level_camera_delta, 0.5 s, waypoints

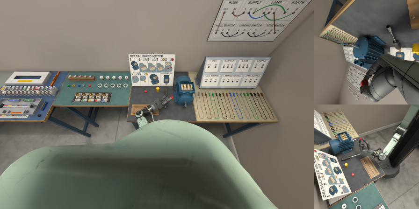R 101 705 441, 71 -68 18, 42 61 67, 7, tips 21 37 148, 22 73 150, 8 54 76, -14 52 67. Base. Camera 914, 0 88 48, 100 0 0

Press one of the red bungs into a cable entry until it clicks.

R534501496451505453493t506541481i507460479m500500500r500500500 B500500500
